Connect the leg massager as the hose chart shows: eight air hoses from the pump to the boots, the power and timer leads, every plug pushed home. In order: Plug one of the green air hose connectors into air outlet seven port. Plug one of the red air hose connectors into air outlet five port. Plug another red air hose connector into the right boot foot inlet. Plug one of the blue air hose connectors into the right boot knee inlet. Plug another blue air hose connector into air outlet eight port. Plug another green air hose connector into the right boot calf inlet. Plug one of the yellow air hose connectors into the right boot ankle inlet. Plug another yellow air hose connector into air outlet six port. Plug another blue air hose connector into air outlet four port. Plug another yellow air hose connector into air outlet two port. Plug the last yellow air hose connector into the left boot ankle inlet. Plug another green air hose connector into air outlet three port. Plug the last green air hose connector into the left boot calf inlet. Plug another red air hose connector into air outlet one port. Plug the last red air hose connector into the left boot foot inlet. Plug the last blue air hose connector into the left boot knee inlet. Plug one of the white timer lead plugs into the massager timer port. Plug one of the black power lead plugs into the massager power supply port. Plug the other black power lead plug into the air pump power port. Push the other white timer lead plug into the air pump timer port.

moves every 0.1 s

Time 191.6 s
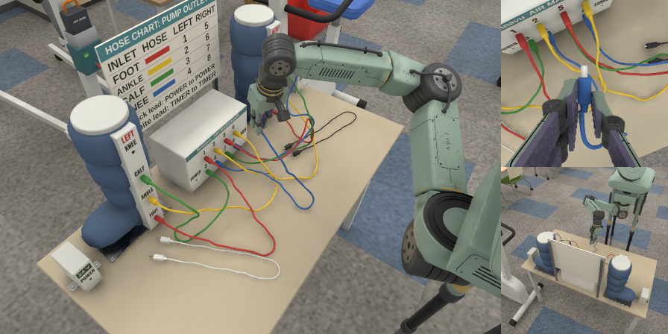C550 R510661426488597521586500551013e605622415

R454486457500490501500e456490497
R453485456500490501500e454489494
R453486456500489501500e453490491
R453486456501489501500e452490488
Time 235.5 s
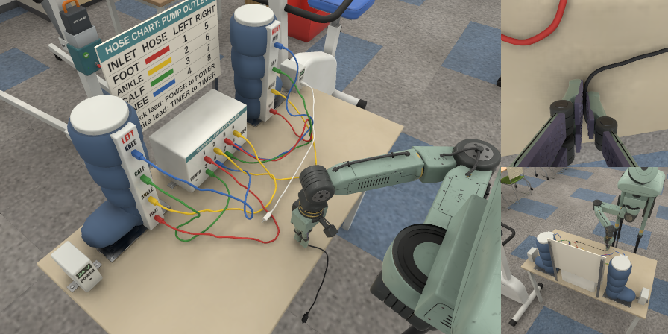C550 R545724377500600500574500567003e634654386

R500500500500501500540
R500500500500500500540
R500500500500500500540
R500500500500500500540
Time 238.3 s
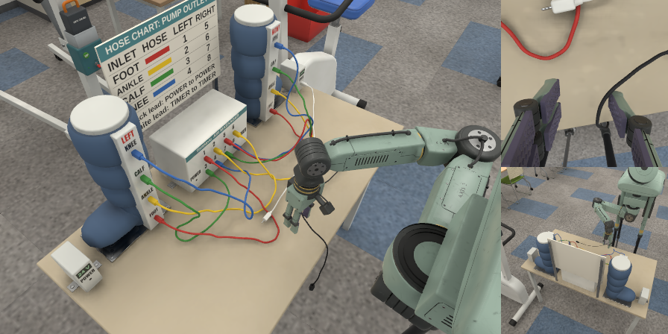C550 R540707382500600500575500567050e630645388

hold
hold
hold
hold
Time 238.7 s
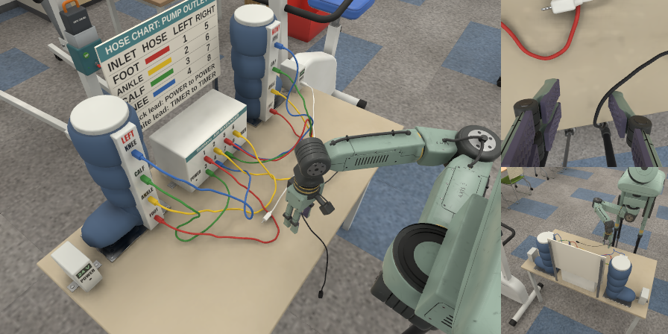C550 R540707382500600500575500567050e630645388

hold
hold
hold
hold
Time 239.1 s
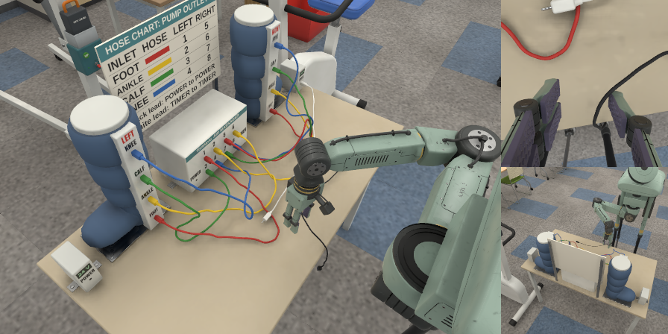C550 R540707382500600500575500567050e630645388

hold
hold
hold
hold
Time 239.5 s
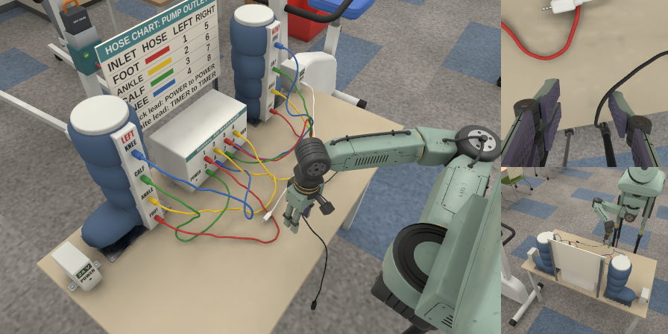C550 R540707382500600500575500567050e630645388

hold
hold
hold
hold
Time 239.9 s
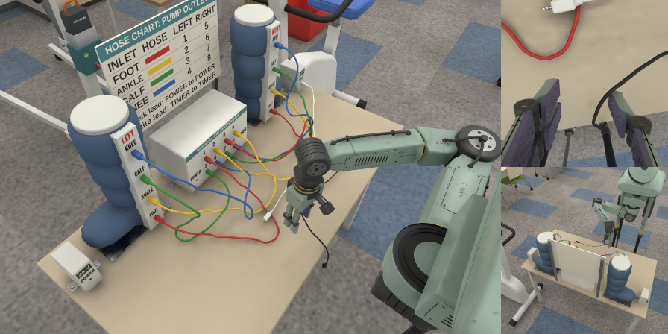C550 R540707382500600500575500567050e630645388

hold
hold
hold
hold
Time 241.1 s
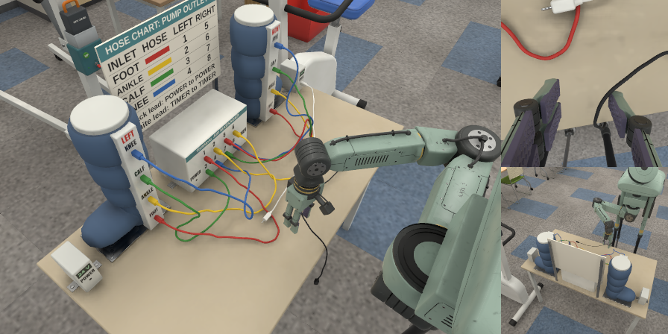C550 R540707382500600500575500567050e630645388

hold
hold
hold
hold
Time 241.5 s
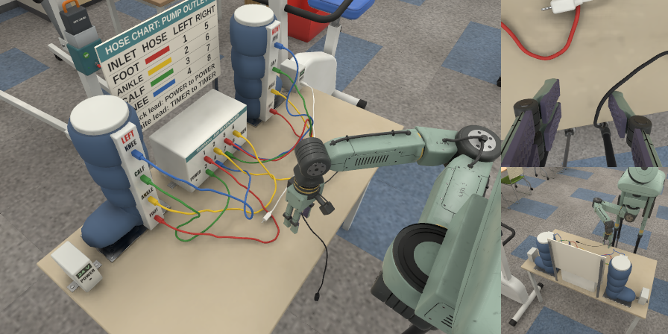C550 R540707382500600500575500567050e630645388

hold
hold
hold
hold
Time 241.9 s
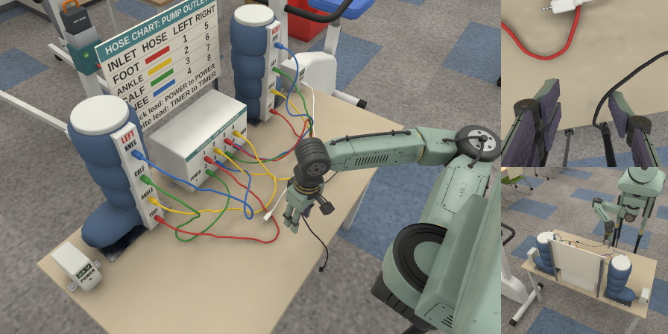C550 R540707382500600500575500567050e630645388

hold
hold
hold
hold
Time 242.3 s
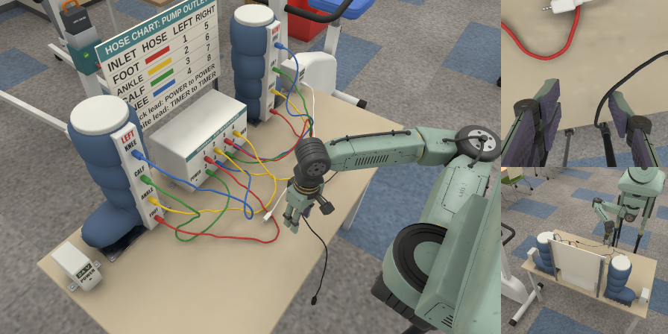C550 R540707382500600500575500567050e630645388

hold
hold
hold
hold
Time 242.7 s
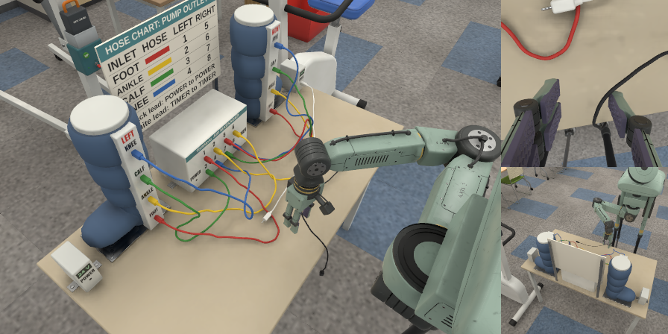C550 R540707382500600500575500567050e630645388

hold
hold
hold
hold
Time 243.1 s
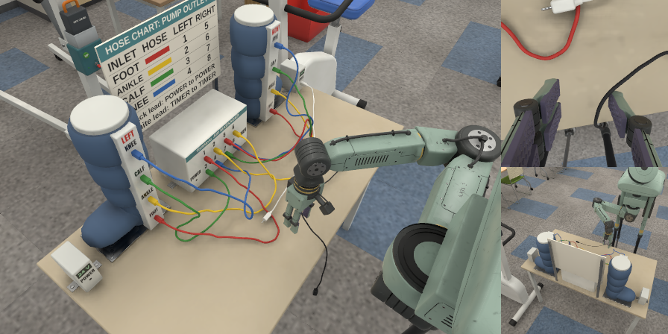C550 R540707382500600500575500567050e630645388

hold
hold
hold
hold
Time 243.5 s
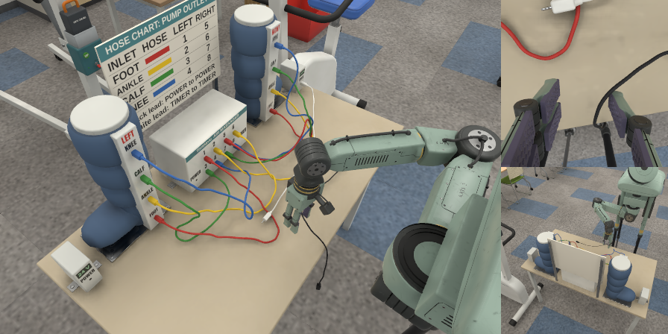C550 R540707382500600500575500567050e630645388

hold
hold
hold
hold
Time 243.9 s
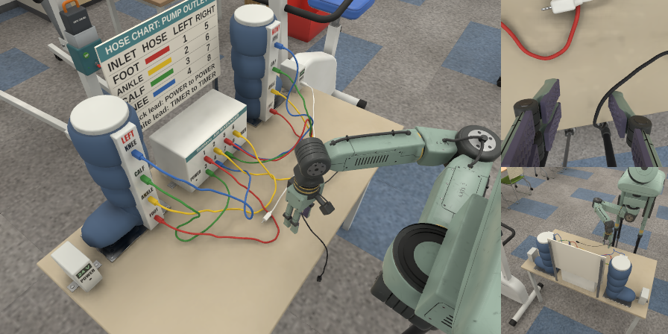C550 R540707382500600500575500567050e630645388

hold
hold
hold
R500500500500500500460
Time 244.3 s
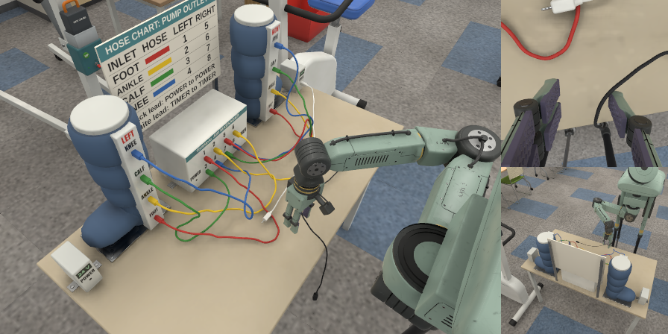C550 R540707382500600500575500567050e630645388

R500500500500500500460
R500500500500500500460
R500500500500500500460
R500500500500500500461
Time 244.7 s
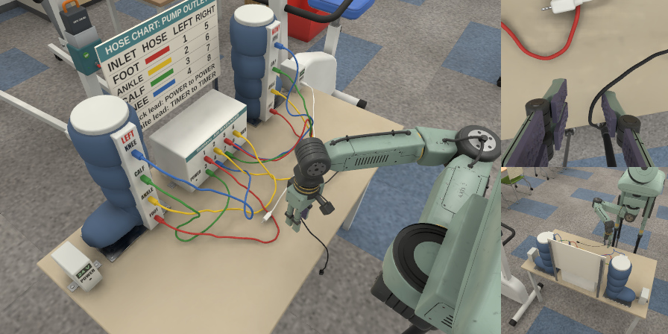C550 R540707382500600500575500567031e630645388

hold
hold
hold
hold
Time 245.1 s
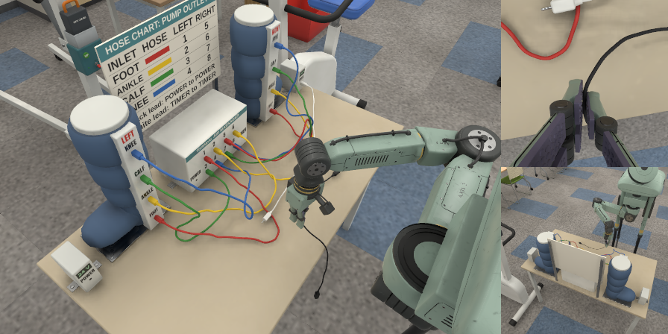C550 R540707382500600500575500567003e630645388

hold
hold
hold
hold
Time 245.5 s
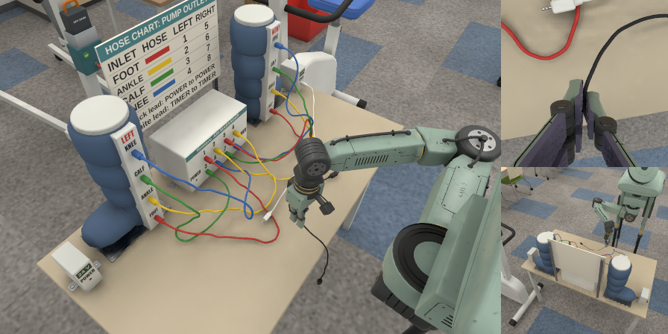C550 R540707382500600500575500567002e630645388

hold
hold
hold
hold
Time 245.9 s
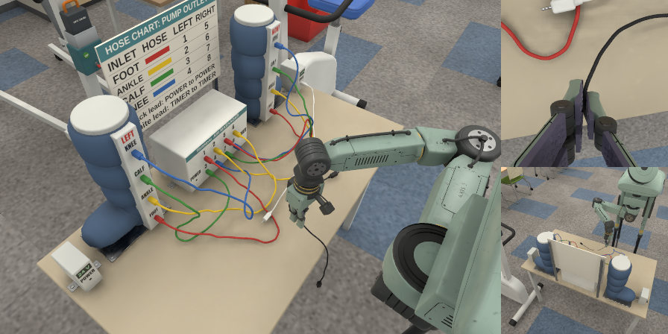C550 R540707382500600500575500567002e630645388

hold
hold
hold
hold
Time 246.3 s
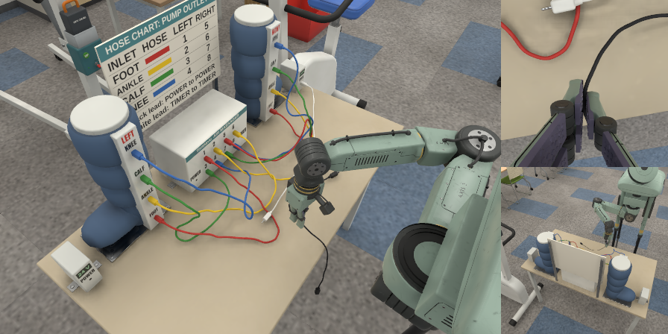C550 R540707382500600500575500567002e630645388

hold
hold
hold
hold
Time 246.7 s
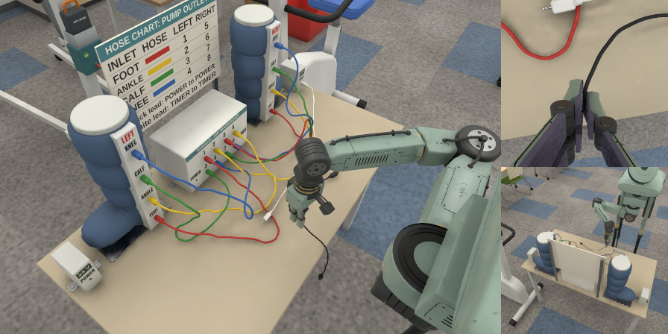C550 R540707382500600500575500567002e630645388

hold
hold
hold
hold
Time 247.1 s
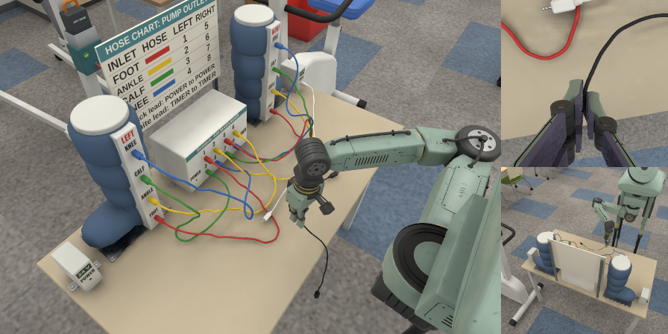C550 R540707382500600500575500567002e630645388

hold
hold
hold
hold
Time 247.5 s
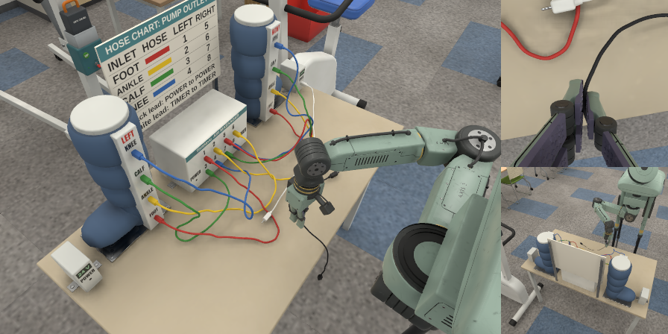C550 R540707382500600500575500567002e630645388

hold
hold
hold
hold
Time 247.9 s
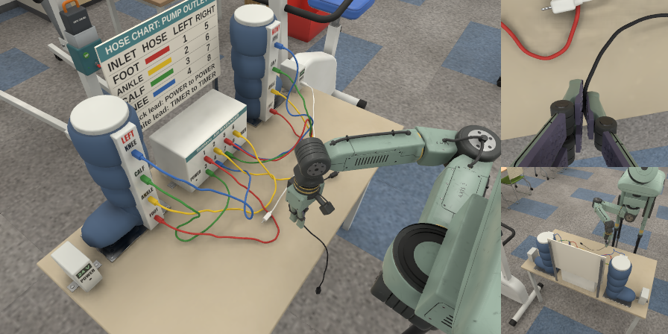C550 R540707382500600500575500567002e630645388

hold
hold
hold
hold
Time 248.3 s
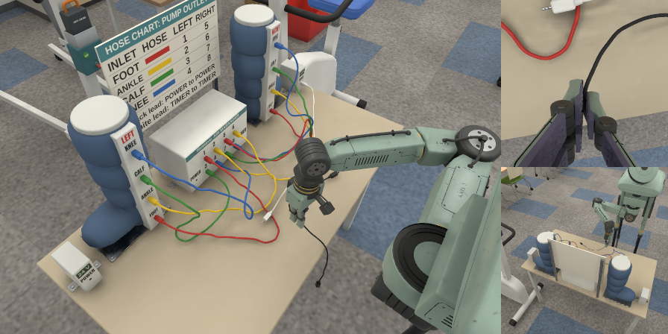C550 R540707382500600500575500567002e630645388

R499500499
R497499496
R492498488
R486497480
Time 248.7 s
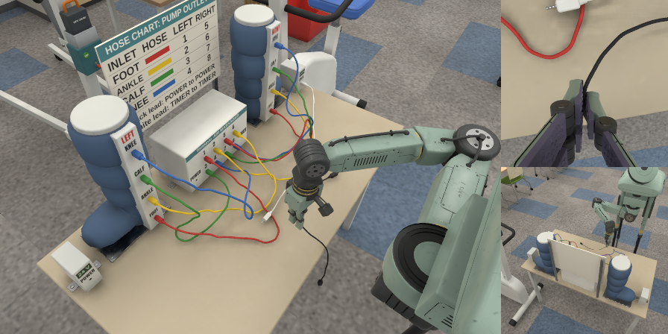C550 R539706380500600500575500567002e629645389

R479496472
R475495466
R473494461e455488518
R472494460e452487517
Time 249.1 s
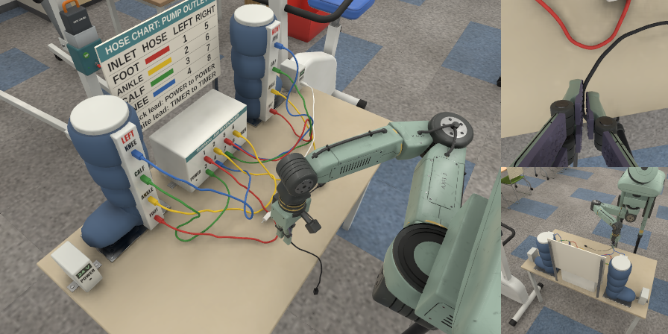C550 R529704366500600500575500567002e614641396

R473492463e451486513
R474490465e451488510
R476487468500500501500
R475484469501500503500
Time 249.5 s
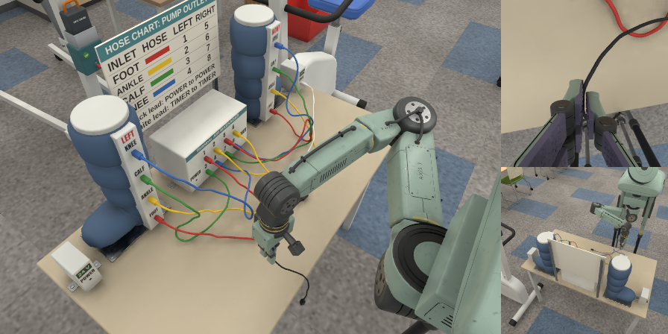C550 R518700351500600501575499567002e593635401

R474481469501500504500
R474479468501500505500
R474478467500500506500e461481493
R473478467500500506500
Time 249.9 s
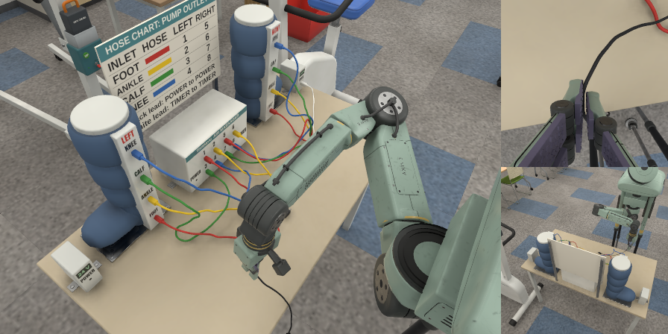C550 R506691338493600503575503567002e575628400

R473478467499501506500
R473478467499502506500e458499493
R474477469498503507500e461503492
R475478472498505506500e466496489
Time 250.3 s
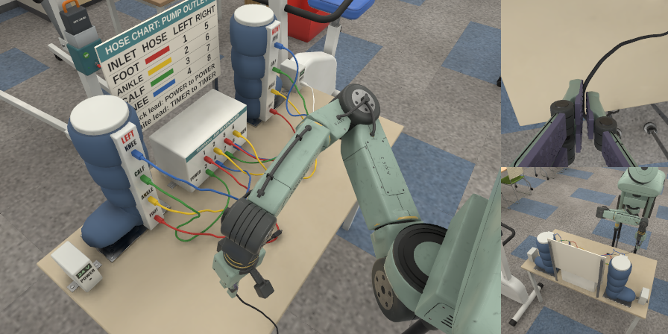C550 R495682324485599502576511564002e557625396

R476476479498506506500e472499491
R475474485498507507500e478502494
R474471492497508509500
R473466496497508510500
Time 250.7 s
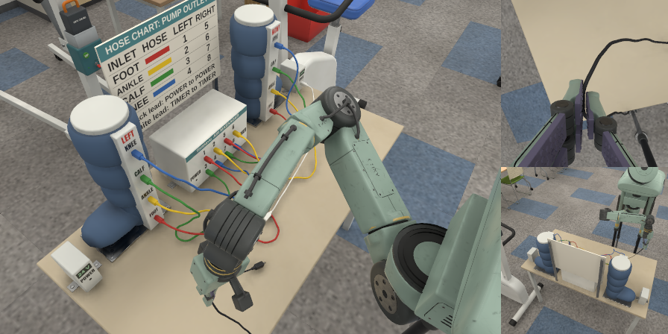C550 R484671317475597501581520556002e548623392

R473464498498508510500e487501495
R471463498498508509500e484502494
R470464499497508509500
R471462499497508510500
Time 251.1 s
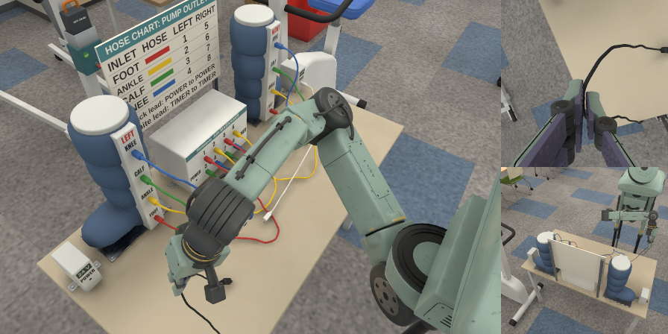C550 R472655316463593501583533545002e543622389

R472462498497507511500e492491492
R472465499497507510500e485501493
R471469503496507509500e485502493
R471472507496508508500
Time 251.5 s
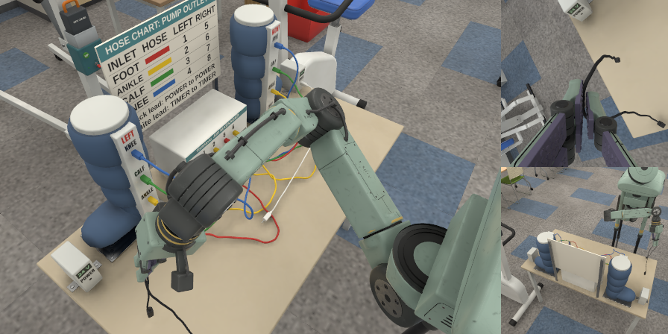C550 R460640316451587501582546534002e537620386

R470474512497508508500
R468476516498507507500
R466478519498507506500e499490493
R468480519498508506500e502487493
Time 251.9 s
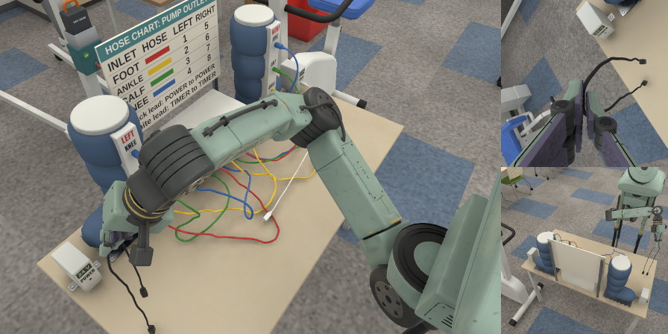C550 R447630323443582503580555523002e536617383

R479489516498507504500e502492496
R491500513497507501500
R506515509497506498500
R517525505497505494500
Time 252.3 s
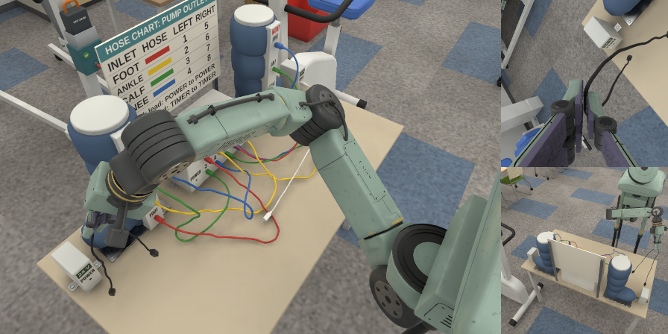C550 R442630328442581506581557513002e537616383

R524532504498504492500
R527535504499503491500e510510511
R528537504499501490500e511510511
R528536503499500489500e509511510
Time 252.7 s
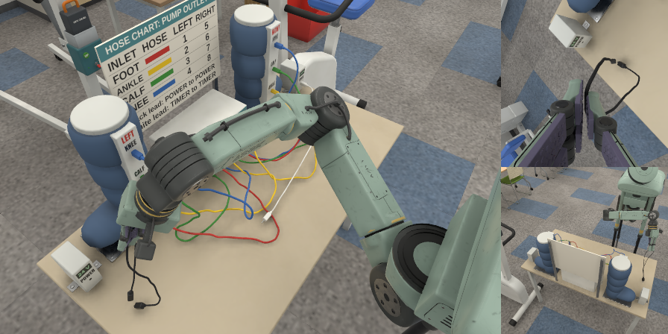C550 R453644330452588506588547508002e541621388

R528537503499500489500e508513510
R527536503499500490500e509513510
R528537503499500490500
R528537504499500490500
